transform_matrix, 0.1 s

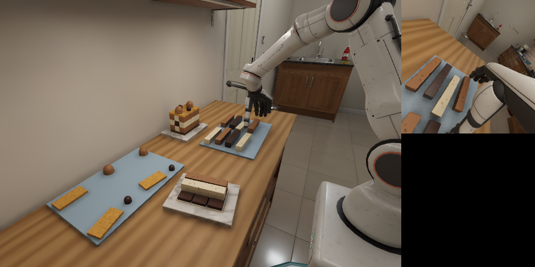R 528 -461 79, -2 1 -100, -4 -100 -1, 136, tips 22 -23 171, 30 156 172, 6 157 174, -17 158 169, -39 151 143. Base. Camera 261 506 509, 46 -75 -47, -85 -52 -1
matrix: 0.999 -0.041 -0.022 0.528 -0.040 -0.999 0.007 -0.461 -0.022 -0.006 -1.000 0.079; gripper: 0.136; thumb: 0.022 -0.023 0.171; index: 0.030 0.156 0.172; middle: 0.006 0.157 0.174; ring: -0.017 0.158 0.169; little: -0.039 0.151 0.143
base: 0.000 0.000 0.000

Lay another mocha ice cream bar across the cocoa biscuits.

matrix: 1.000 0.021 -0.009 0.531 0.020 -1.000 -0.006 -0.493 -0.009 0.006 -1.000 0.072; thumb: 0.022 -0.024 0.171; index: 0.030 0.157 0.172; middle: 0.006 0.158 0.173; ring: -0.017 0.158 0.168; little: -0.040 0.155 0.140
